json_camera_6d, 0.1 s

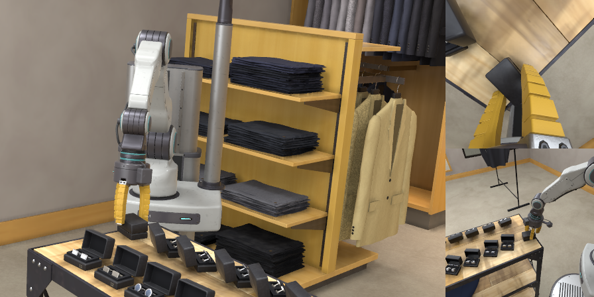R -235 179 1793, -9 99 6, -98 -8 -21, 54. Camera 1546, 8 -97 -22
{"arm": {"position": [-0.235, 0.179, 1.793], "rotation": [0.201, 0.080, -0.976, -0.975, -0.077, -0.207], "gripper": 0.054}}

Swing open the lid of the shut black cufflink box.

{"arm": {"position": [-0.235, 0.178, 1.794], "rotation": [0.184, 0.178, -0.967, -0.979, -0.051, -0.196], "gripper": 0.044}}
